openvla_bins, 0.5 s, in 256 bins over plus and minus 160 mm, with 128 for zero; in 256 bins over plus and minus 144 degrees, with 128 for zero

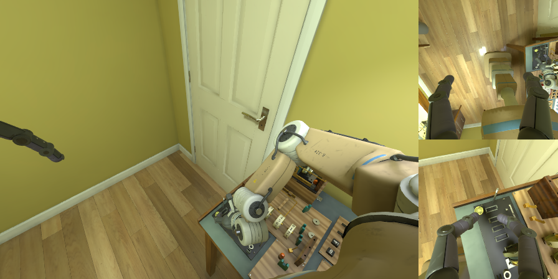R 67 290 673, -19 22 96, 94 -25 24, 33, tips 0 -25 146, 0 24 147. L -331 51 264, 0 76 64, 87 -32 38, 126, tips 0 75 146, 0 -74 147. Base. Head -30 40. Camera 740, 0 -76 -65

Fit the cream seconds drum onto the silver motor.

105 134 146 149 131 139 65 128 128 128 128 128 128 127 128 128 128 128 128 255 128 128 128 128 128 128 128 128 128 128 128
